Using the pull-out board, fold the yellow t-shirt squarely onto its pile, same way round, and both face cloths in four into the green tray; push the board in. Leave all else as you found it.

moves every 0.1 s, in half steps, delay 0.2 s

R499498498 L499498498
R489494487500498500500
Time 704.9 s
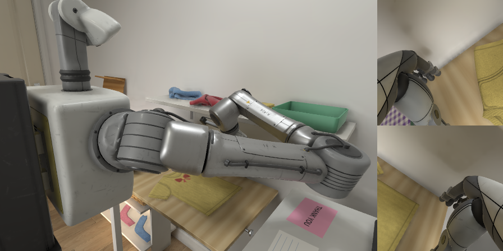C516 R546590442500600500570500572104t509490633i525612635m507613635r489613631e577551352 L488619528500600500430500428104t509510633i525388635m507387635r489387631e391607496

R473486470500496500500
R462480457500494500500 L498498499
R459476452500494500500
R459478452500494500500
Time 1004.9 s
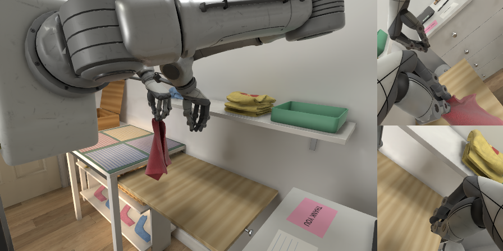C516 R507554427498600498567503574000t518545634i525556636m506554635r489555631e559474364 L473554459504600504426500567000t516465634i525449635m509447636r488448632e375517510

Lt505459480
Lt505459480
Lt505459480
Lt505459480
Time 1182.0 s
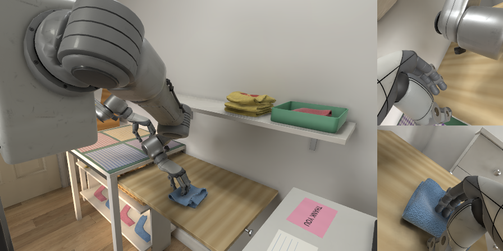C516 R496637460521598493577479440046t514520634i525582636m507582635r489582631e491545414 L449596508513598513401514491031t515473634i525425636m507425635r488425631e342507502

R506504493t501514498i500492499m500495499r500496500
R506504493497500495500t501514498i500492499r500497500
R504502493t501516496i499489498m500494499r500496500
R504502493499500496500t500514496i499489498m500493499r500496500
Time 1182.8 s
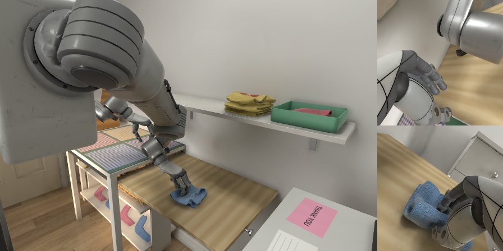C516 R498637459525596490575474440013t518542630i524569634m507573634r489572631e488546414 L449596508513598513401514491031t515473634i525425636m507425635r488425631e342507502

R504502493499500496500t500509497i499492498m499494499r500496500
R506502491499500498500t500510497i499492498m499494499r500496500
R504502493499500498500t500510497
Rt500511497i499492498m500494499r500497500
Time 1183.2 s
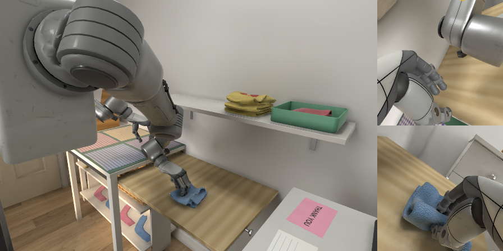C516 R498637458528595488575471440011t517541631i524567634m506570634r489568631e485546415 L449596508513598513401514491031t515473634i525425636m507425635r488425631e342507502

Rt500511496i499491497m500494498
Rt500512496r500497500
Rt500512496
Rt500512496
Rt500512496m500494498
Rt500512496r500497499
Rt500512496
Rt500512496
Rt500512496i499490497m500493498
Rt500512495
Rt500513495
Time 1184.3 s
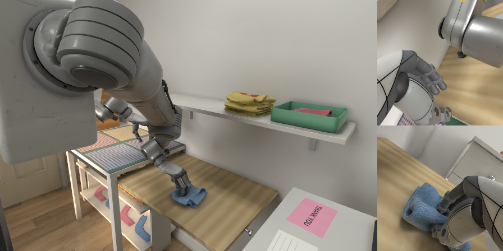C516 R499637458529595487574469441010t517542632i524566635m507568635r489566632e484546415 L449596508513598513401514491031t515473634i525425636m507425635r488425631e342507502

Rt501513495
R502502494t501513496
R503494495t501513496r500497500
R504486493t501513495
R506480491501500502500t501513495i499490497m500493498r500497499
R509474490t501513495r500497499
R510464486503502503500t501513495e551490493
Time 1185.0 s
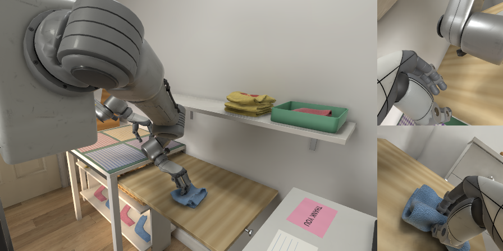C516 R499636458528595487575470441008t517542632i524566635m507568635r489564632e487545414 L449596508513598512401514491031t515473634i525425636m507425635r488425631e342507502

R513458483503502503500t501513495
R518452480505502505500t501513495
R521446476506504508500t501513495i499490496m499493497e573462490
R526440472508504508500t501514495r500499500e579446491
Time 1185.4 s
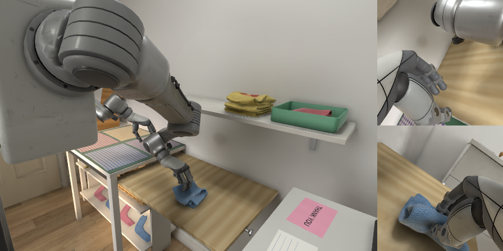C516 R501628455526596489575473440008t517542632i524566635m507567635r489563631e499543412 L449596508513598513401514491031t515473634i525425636m507425635r488425631e342507502

R529438468509504506500t501514495i499490497e579434489
R532436463511504507500t501514495e577426489
R533436461511504507500t501514495e571418487
R535440461511504507500t501514495i499489497r500499500e563414487
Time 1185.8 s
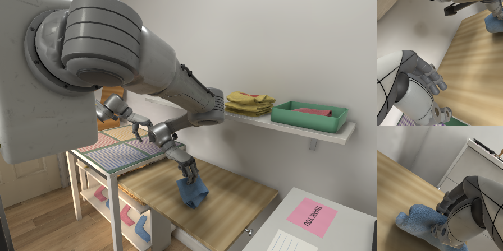C516 R506617450521598496575481437008t517542632i524565635m506567635r489562632e516533410 L449596508513598512401514491031t515473634i525425636m507425635r488425631e342507502

R533444461509504506500t501515495e553414487
R533446461509506506500t501515494e545416487
R530454464507506506500t501516494i499489496m500493498r500498500e537434483
R518474478t501516494
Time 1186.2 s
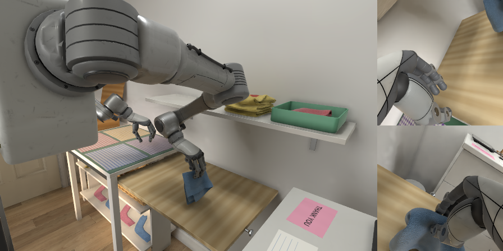C516 R513605443517598504574490434008t517541633i524564635m506566635r489562632e530515406 L449596508513598513401514491031t515473634i525425636m507425635r488425631e342507502

Rt501516494
Rt501517494m500493497
Rt501517494
Rt501517494
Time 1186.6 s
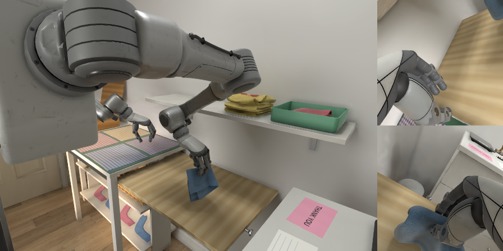C516 R516600439515599505573493432008t517541633i524564635m506566636r489561632e536506403 L449596508513598513401514491031t515473634i525425636m507425635r488425631e342507502

Rt501517494m499492497
Rt501517493
Rt501517493r500498499
Rt501517493i499488496m500492497
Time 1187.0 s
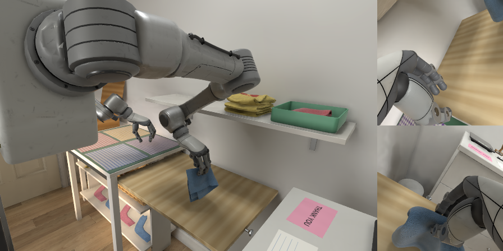C516 R516600439515599505573493432007t517542633i524564635m506566636r489561632e536506404 L449596508513598513401514491031t515473634i525425636m507425635r488425631e342507502

Rt501517494
Rt501517494
Rt501517494
Rt501518493
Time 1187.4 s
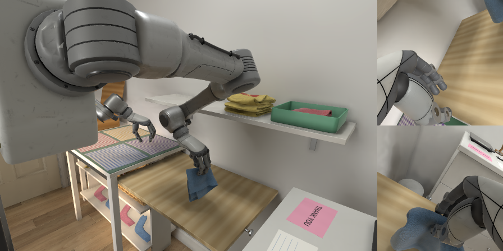C516 R516600439515599505573492432007t517541633i525564635m506565636r489560631e536506404 L449596508513598513401514491031t515473634i525425636m507425635r488425631e342507502

Rt501518493
Rt501518493
Rt501518493
Rt501518493
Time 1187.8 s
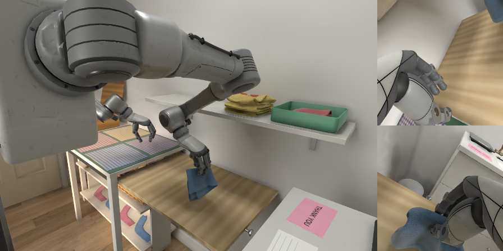C516 R516600439515599505573493432007t517541633i525564635m506566636r489560631e536506404 L449596508513598513401514491031t515473634i525425636m507425635r488425631e342507502

Rt501518493
Rt501518493
Rt501518493
Rt501518493
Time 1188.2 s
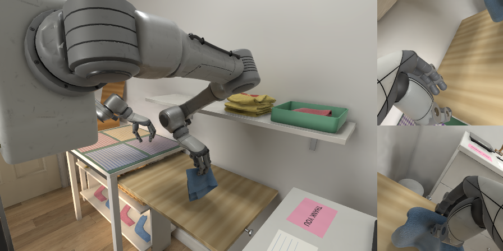C516 R516600439515599505573493432007t517541633i525564635m506566636r489560631e536506404 L449596508513598513401514491031t515473634i525425636m507425635r488425631e342507502

Rt501518493
Rt501518493
Rt501518493
Rt501518493
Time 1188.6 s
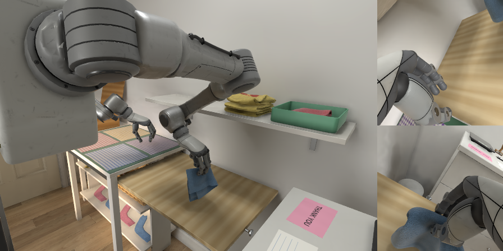C516 R516600439515599505573493432007t517541633i525564635m506566636r489560631e536506404 L449596508513598513401514491031t515473634i525425636m507425635r488425631e342507502

R498506499t501518493
R495524505499500498500t501518493
R489544510497500497500t501518493
R486552515494500498500t501518493
R483552518496500499500t501518493
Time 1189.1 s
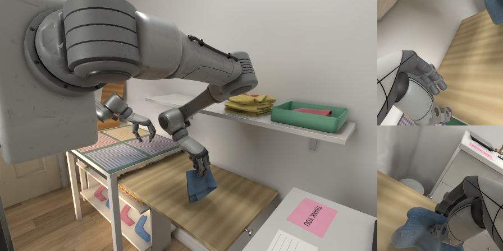C516 R515604440516599504573491432007t517541633i525564635m506566636r489560631e534508404 L449596508513598513401514491031t515473634i525425636m507425635r488425631e342507502

R480554520496500499500t501518494
R477554523497500497500t501518494
R472554528497500497500t501517493
R469552531497500497500t501518493i498487495m500491496r500498500
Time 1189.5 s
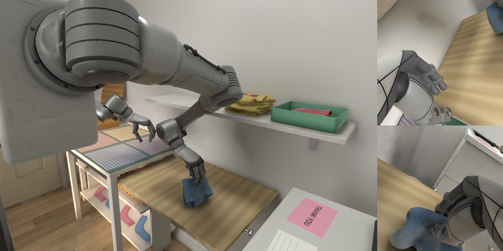C516 R512616445517599500572488432007t517542633i525564635m506566636r489560631e526517409 L449596508513598513401514491031t515473634i525425636m507425635r488425631e342507502

R467550531496500499500t501518493
R469544531496500499500t501518493
R470538529t501518493e433548512
R472534528499500498500t501518493e433552503
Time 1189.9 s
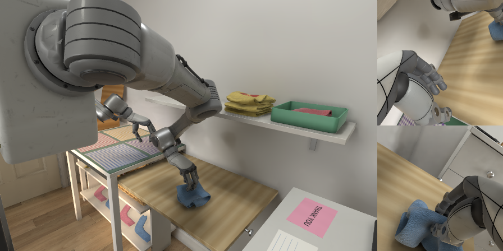C516 R505627451518598496572484432007t517542633i525565636m507566636r489559632e513528414 L449596508513598513401514491031t515473634i525425636m507425635r488425631e342507502

R477528523t501518493e440548501
R481524518t501518493e446536501
R484520514t501518493e452528500
R487516511t501516494i499488496e459522500
